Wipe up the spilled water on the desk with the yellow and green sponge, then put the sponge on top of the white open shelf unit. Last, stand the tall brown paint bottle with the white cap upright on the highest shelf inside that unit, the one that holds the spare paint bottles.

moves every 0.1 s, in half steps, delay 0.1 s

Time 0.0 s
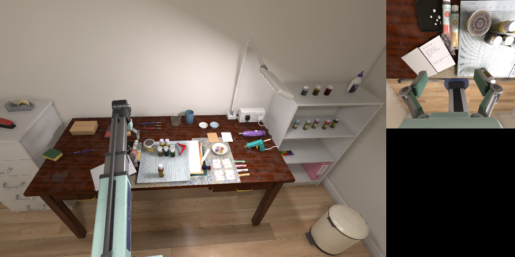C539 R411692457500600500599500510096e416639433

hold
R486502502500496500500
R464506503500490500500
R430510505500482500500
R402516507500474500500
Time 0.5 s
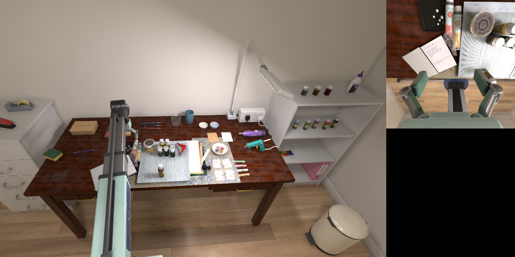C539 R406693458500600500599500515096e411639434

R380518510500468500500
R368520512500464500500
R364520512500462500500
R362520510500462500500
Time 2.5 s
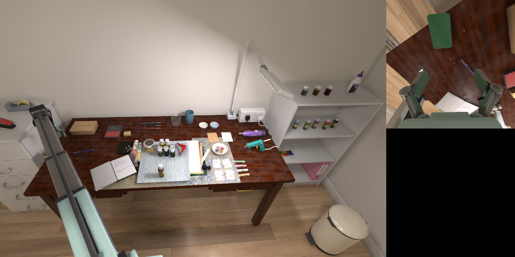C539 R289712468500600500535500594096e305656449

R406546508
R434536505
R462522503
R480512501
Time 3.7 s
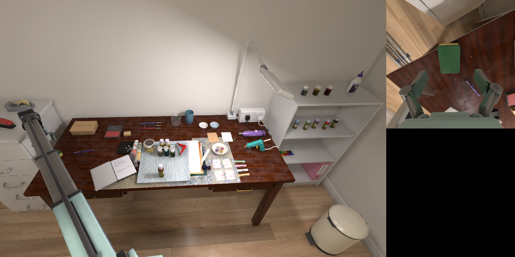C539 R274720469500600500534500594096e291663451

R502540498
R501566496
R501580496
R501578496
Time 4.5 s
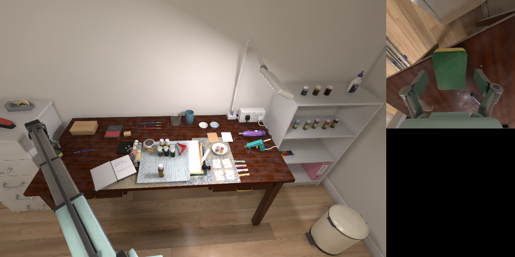C539 R275740468500600500534500594096e291681450

hold
hold
R500500500500500500460
R500500500500500500460
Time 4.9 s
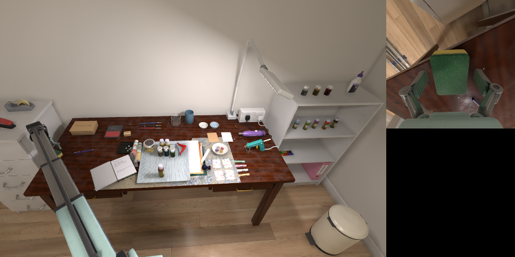C539 R275741468500600500534500594096e291682450

R500500500500500500460
R500500500500500500462
hold
hold
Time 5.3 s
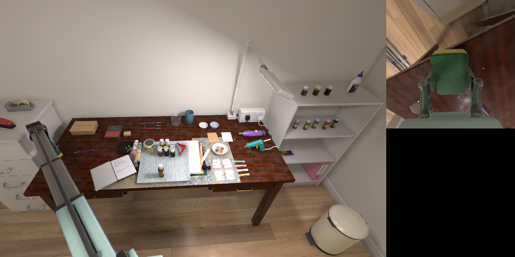C539 R275741468500600500534500594052e291682450

R500502500500500500497
hold
R500502500
R500490500
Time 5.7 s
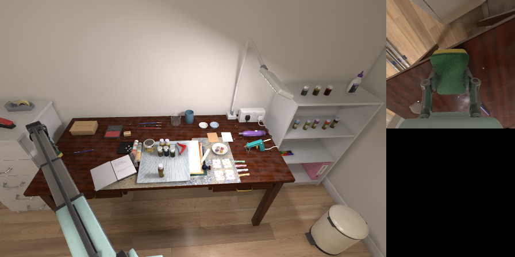C539 R275741468500600500534500594050e291682450

R502476500
R505460495
R511452490
R514458486
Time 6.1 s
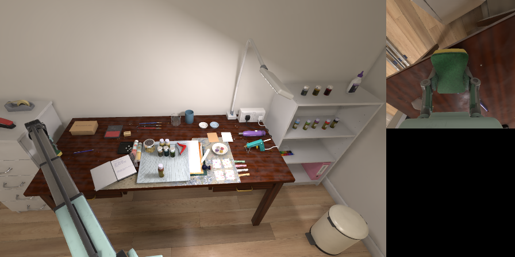C539 R275735467500600500534500594050e292677449

R514470486
R511484490
R505492495
hold
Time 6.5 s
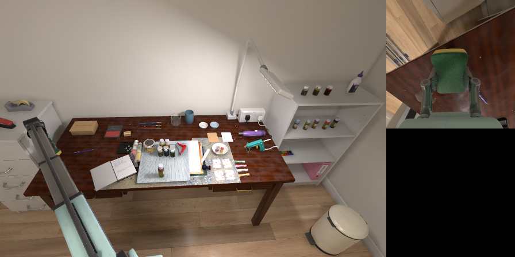C539 R277731466500600500534500594050e294673447

hold
R516500484500494500500
R534502467500488500500
R559504442500480500500
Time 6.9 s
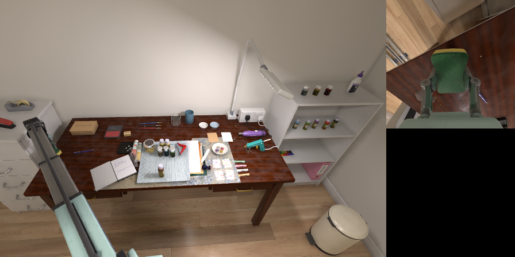C539 R279731463500600500531500595050e296673445

R577504425500474500500
R588506416500470500500
R588508416500470500500
R573520430500476500500
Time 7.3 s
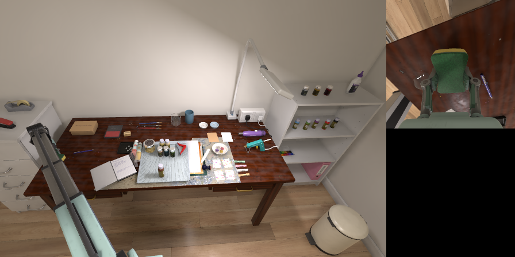C539 R293732450500600500515500599050e310674431

R553532446498482500500
R530546466
R512550472
R501538462
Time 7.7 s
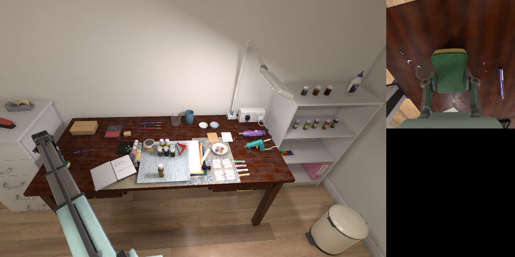C539 R300739442500600500507500600050e317680424

R496520442
R494508426
R493504418
R493504416
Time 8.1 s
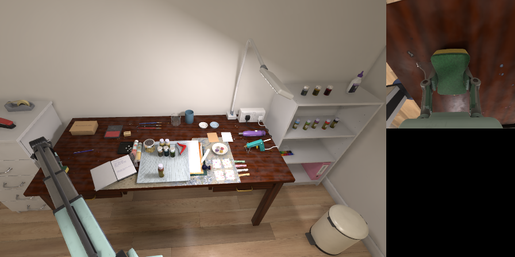C539 R299741432500600500507500600050e317682414

R497504418
R503504419
R514504425
R534504451
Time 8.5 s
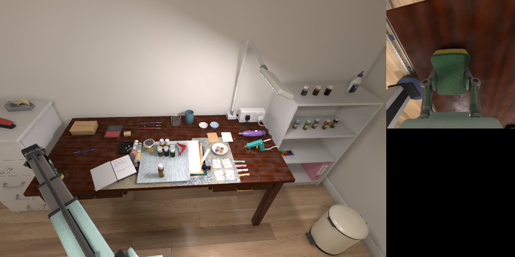C539 R300741418500600500507500600050e318681401

R550502481
R549502522
R535502552
R518504572500500498500
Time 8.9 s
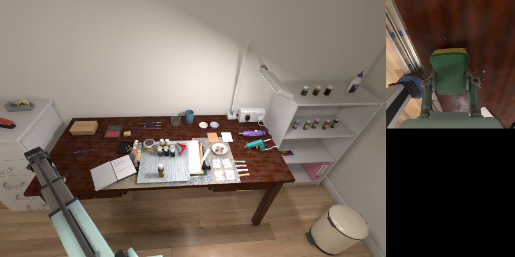C539 R307741418499600500507500600050e325681401

R509504582
R507502582
R507500582
R504486576
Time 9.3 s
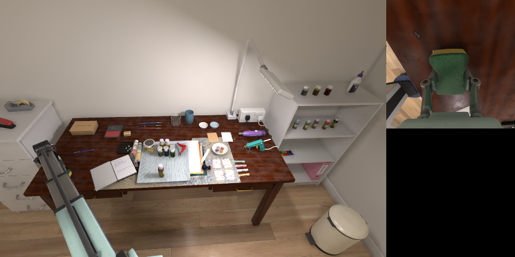C539 R309741432500600499507501600050e325682414

R504466560
R503440522502498500500
R503420475502494500500
R503412431500492500500
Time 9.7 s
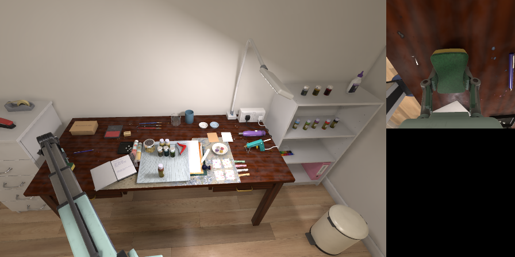C539 R309733437500600500506500600050e326674419

R501416403500490500500
R503422389500488500500
R503426385500488500500
R503424385500488500500
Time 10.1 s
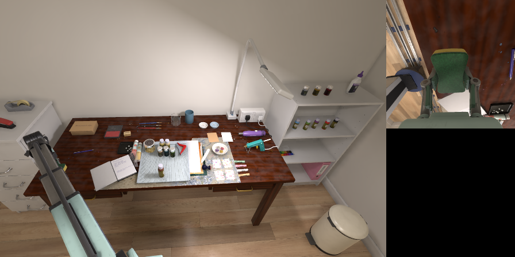C539 R309718420500600500499500600050e327662402

R503426385500488500500
R502428391500488500500
R503436399498490500500
R502448421498492500500
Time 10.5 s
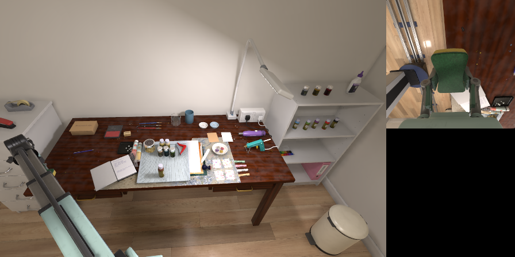C539 R310706401500600501492499600050e329651384

R500464441498494500500
R500480468
hold
hold
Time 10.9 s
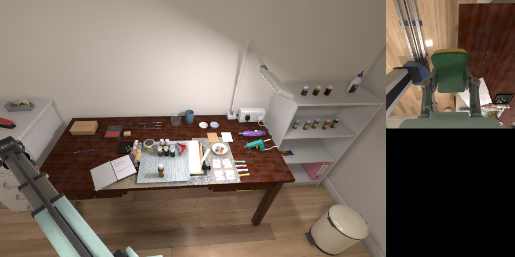C539 R310701393500600500490500599050e329647377

hold
hold
B500498500
B500493500
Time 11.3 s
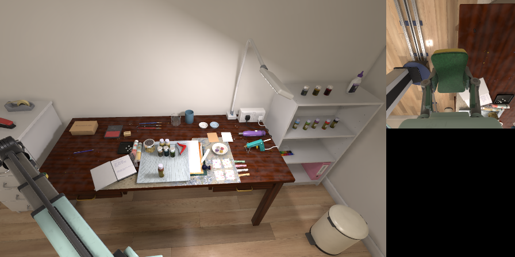C539 R310701393500600500490500599050e329647378

B500488500
B499483500
B499479500
B499474500
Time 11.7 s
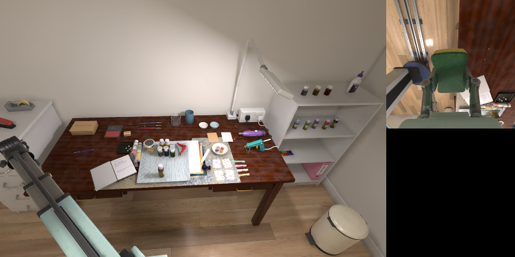C539 R316701393500600500490500599050e336647378

B499469500
B499464501
B499460501
B499456500
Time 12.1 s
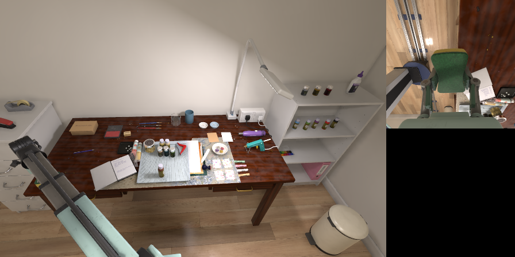C539 R328701394500600500490500599050e346647379

B499452500
B498448500
B498445501
B498442501
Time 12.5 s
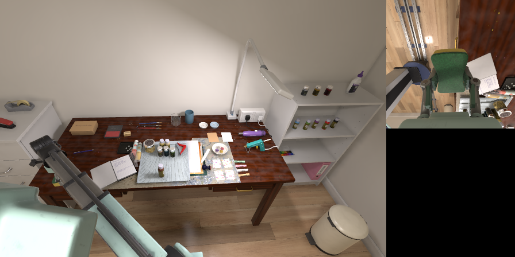C539 R352701396500600500490500599050e371647380

B498438500
B498435500
B498432500
B498430501
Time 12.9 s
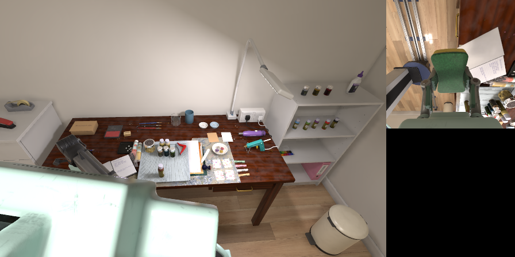C539 R378701398500600500489500599050e398647382

B498428501
B497426501
B497425500
B498424500
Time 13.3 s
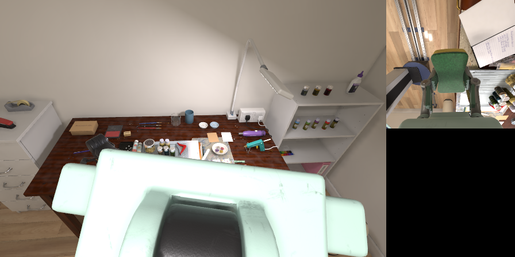C539 R405701399500600500489500599050e420647384

B498423501
B497422501
B497421501
B497421500
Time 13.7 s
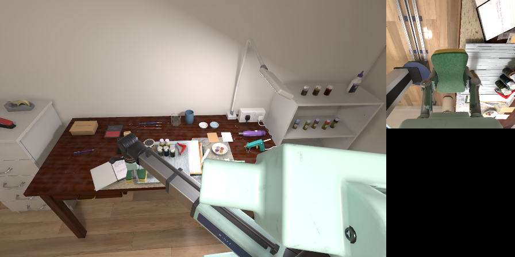C539 R441701402500600500489500599050e461647386

B497422500
B497423501
R500500500 B497424501
B497425501
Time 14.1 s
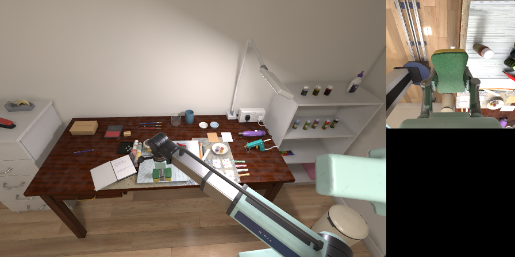C539 R473701404500600500489500599050e493647389

B498426500
B498428500
B497431500
B497433501
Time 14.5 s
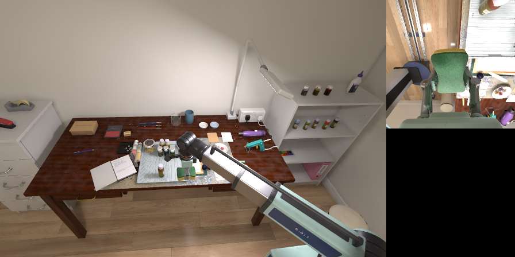C539 R500701406500600500489500599050e516647390

B497436501
B498439501
B498442500
B498445500
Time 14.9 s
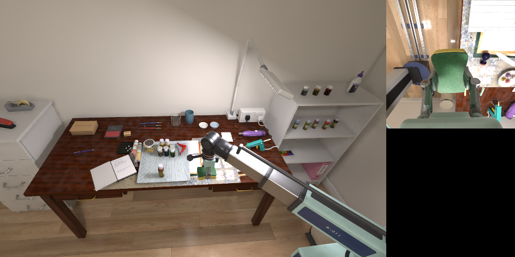C539 R529701408500600500489500599050e548647393

B498449500
B498453501
B498457501
B498461500
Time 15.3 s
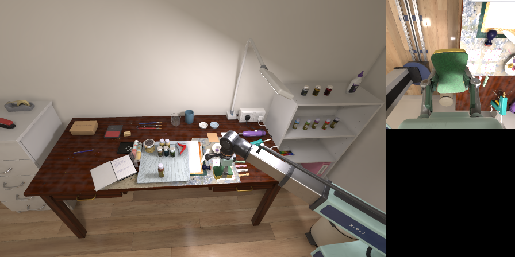C539 R549701409500600500488500599050e568647394

B498466500
B499470500
B499475500
B499479500
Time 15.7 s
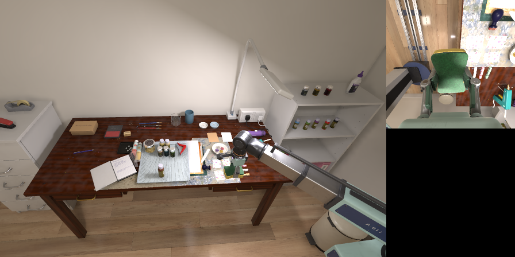C539 R561701410500600500488500599050e579647395

B500484500
B500489500
hold
hold
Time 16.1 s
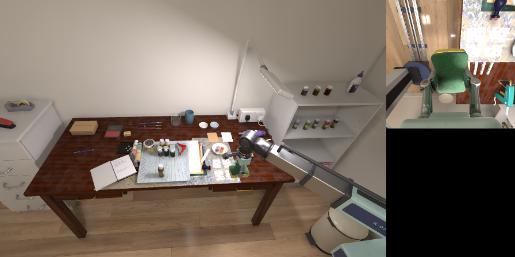C539 R567701410500600500488500599050e586647395

hold
hold
hold
R516494514
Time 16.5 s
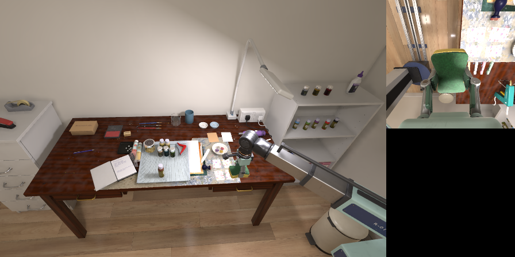C539 R566701410500600500488500599050e586647395

R534486530
R561476551
R579470567
R592464578500502500500
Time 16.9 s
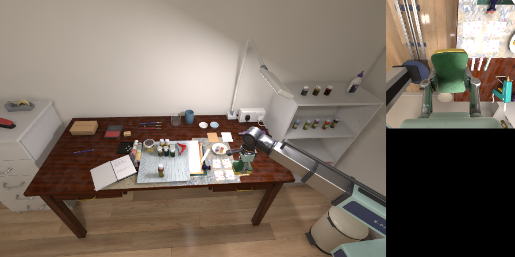C539 R573698416500600500488500599050e590645399

R597462585
R599462585
R599462587
R601462587
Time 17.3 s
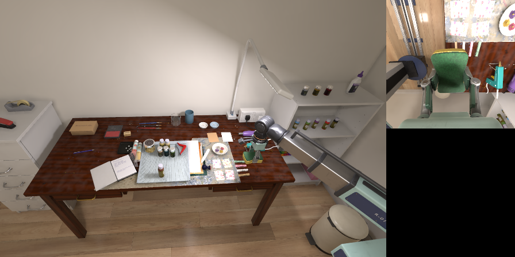C539 R592691432499600500489500599050e608638414

R599462587
R601460587
R599462587502502498500
R601462587
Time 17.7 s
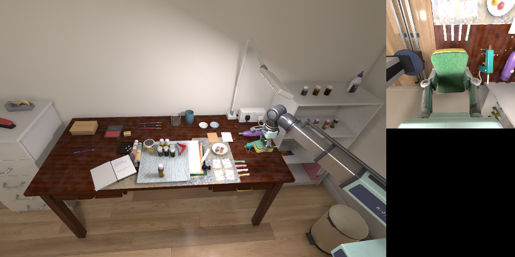C539 R609684447500600500489500599050e623632427

R599462587
R601460585500502500500
R599462587
R599462587
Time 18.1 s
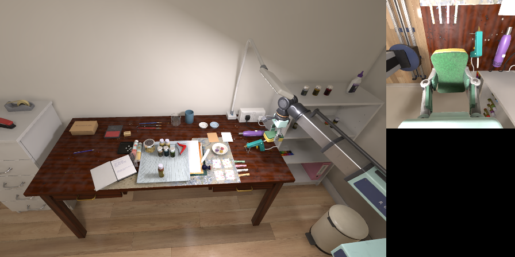C539 R627678462500600500491500600050e638627440

R599460587
R601460585
R601460585
R601462587
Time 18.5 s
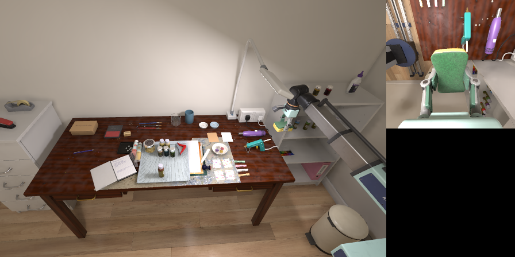C539 R642672475499600500491500600050e649622450

R599462587500502500500
R599462587
R599462587
R601460587502502498500
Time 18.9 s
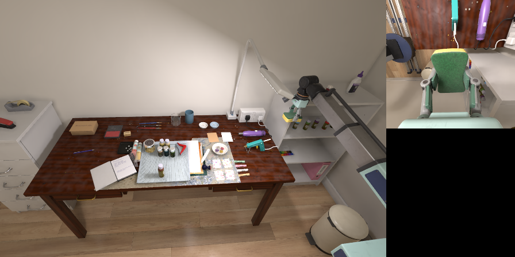C539 R661664491499600499491500600050e667614468

R601462587
R599462587
R599464587
R601466587500502500500
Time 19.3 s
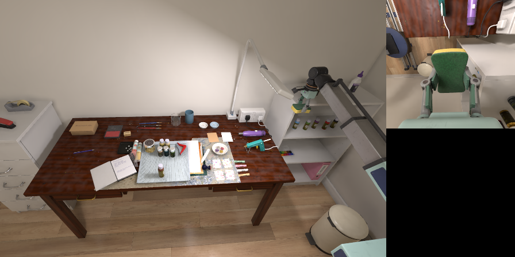C539 R679658506500600500492500600050e682608483

R601470587
R603476588
R604484590
R604494590
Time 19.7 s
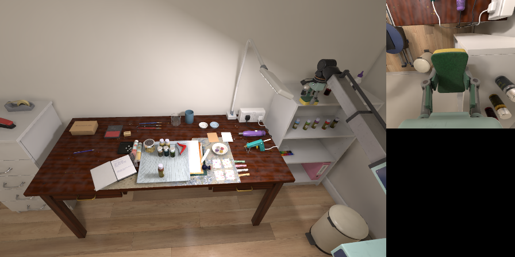C539 R697653521499600500493500600050e698604498

R601502589
R597506583
R590508576
R569508558
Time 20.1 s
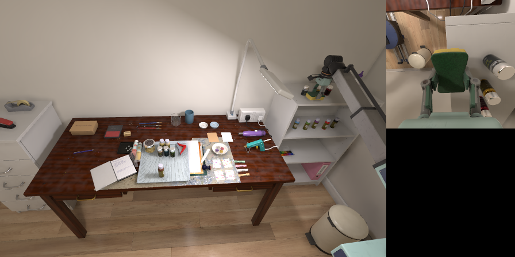C539 R714654536499600500493500600050e713604512

R547506541
R525502523
R514500512
R509500505
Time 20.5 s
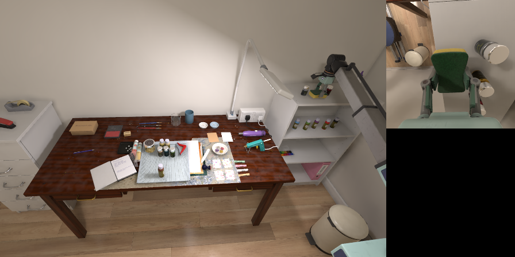C539 R720655541500600500493500600050e719604517

R504500503
hold
hold
hold
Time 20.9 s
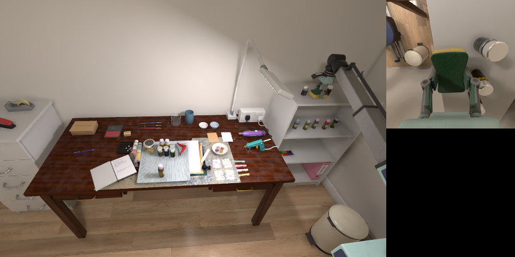C539 R721655542500600500493500600050e720604518

hold
R500516502
R501532506
R501544508
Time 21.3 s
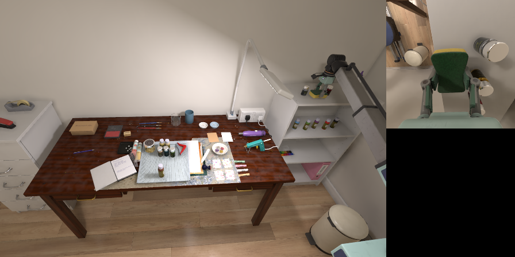C539 R721657542500600500493500600050e720606518

R501544506
R500540502
R500534500500500500527
R500522500
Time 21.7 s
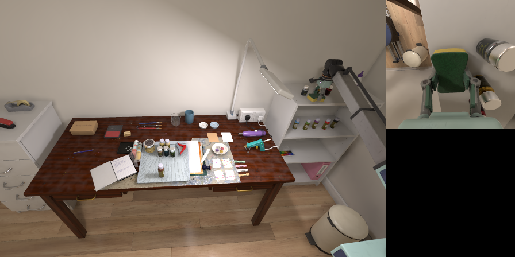C539 R721664543500600500493500600051e720613519

hold
hold
hold
hold
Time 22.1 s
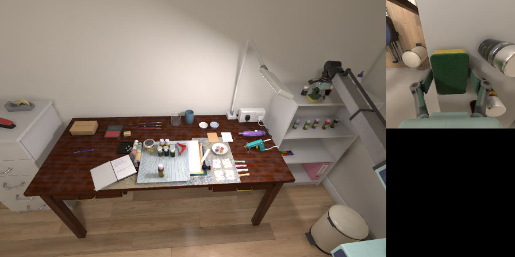C539 R721665543500600500493500600077e720614519

R500478500
R498454498500500500519
R489428489
R475422473500502502500
